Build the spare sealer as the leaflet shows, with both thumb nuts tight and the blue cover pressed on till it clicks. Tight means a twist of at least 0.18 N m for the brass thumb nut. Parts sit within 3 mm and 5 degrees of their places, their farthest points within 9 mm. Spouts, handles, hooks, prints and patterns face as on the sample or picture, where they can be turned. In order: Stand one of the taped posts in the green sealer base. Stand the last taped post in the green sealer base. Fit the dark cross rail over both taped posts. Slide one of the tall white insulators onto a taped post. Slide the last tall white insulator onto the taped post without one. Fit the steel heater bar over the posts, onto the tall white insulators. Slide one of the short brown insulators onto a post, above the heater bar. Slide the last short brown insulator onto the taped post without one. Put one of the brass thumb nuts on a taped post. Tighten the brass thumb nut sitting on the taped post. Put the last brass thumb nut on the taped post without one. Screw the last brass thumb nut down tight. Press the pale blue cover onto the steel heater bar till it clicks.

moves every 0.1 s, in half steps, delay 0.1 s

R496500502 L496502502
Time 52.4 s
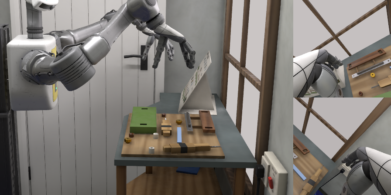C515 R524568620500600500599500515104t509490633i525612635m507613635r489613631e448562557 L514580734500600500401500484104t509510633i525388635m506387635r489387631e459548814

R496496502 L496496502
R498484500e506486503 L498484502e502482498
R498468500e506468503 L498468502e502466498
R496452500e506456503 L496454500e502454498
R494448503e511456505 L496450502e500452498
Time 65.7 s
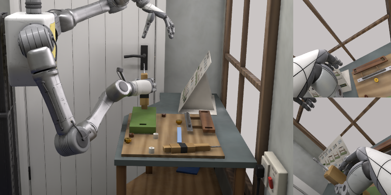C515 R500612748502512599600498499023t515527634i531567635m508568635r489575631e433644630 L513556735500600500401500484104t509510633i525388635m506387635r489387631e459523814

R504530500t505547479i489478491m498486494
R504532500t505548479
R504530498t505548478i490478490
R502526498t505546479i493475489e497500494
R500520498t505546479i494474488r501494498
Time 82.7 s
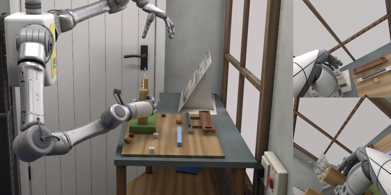C515 R500617687501501600600503499024t514524634i529563635m508565635r489572631e412628578 L513556735500600500401500484104t509510633i525388635m506387635r489387631e459523814

R502500500t500499500i503500500m501500500r500500499
Rm501501500r500501500
Rt500500499i502501500r500502500
Rm500502500
Rt500499500i501503500m500503500r500504500
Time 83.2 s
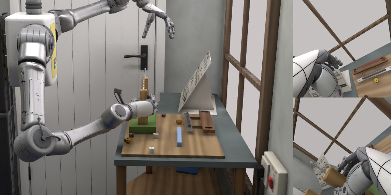C515 R501617687501501600600502498029t514520634i531565635m508566635r488573631e412628579 L514556735500600500401500484104t509510633i525388635m506387635r489387631e459523814

Rt500498500i499509500m500508500r500507500
Rt499497500i499513500m499511500r500510500
Rt499495500i497513500m499513500r500511500
Rt500497500i497509500
Rt500499500i496505500m499505500r500503500
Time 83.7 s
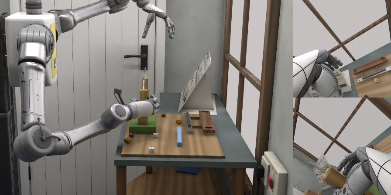C515 R501617687502502600600502498046t513516634i529579635m507579636r488585631e412628579 L514556735500600500401500484104t509510633i525388635m506387635r489387631e459523814

R498500498t500503500i497502500r500499500 L497502504t500498500i500502500m500502500r500502500
R496498486t501504500r500498500 L497502525t501495501i500505501m500505500r500505500
R497492472i499500500r500497500 L498500549500502500500t501492500i500508500m500509500r500508500
R501476458498500500500r500497500 L498500579500508500500t502491500i500509500m500510500r500510500
R510462452494500499500t500499500i500502500m500502500r500500501 L496502601500514500500t502490500i500510500m500511500r500511500
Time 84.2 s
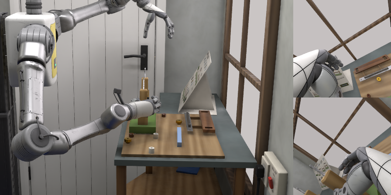C515 R501616684502502600600502498047t513519634i525582635m506582636r488585631e411626576 L514556739500600500401500485096t509505634i525393636m506392635r489392631e457524818

R544464466482500500500t499495500i500506500m500506500r500505500 L492506614500516500500t502490500i500510500m500511500r500511500
R579476488470500502500t499491500i500509500m500509500r500508500e623398451 L488510616500518498500t502489500i500511500m500511500r500511500
R599484500462500501500t499492500i500508500m500508500r500508500e646380462 L484516615500518498500t500494500i500502500m500501500r500505500
R599490502460502499500e642370475 L480522613500518500500t501480499i499510500m500505500r500505500
R591492503460502501500e632366490 L469528609500516500500t500499500i500502500m500502500r500502500
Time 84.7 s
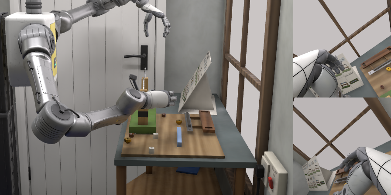C515 R518609678501524597600502498063t512511634i525591635m506591636r488592631e431605564 L511558770500600500400500501066t512489634i525407636m506407635r489408631e435529838

R589492503458502501500 L460532604500516500500t500497500m500502500r500503500
R590496509458500501500 L452538599500518500500t499506500i501499500m500502500
R589500519458502499500 L447542595500518500500
R585504532458502499500 L445548591500516500500
R580508547458502499500 L442550586500516500500
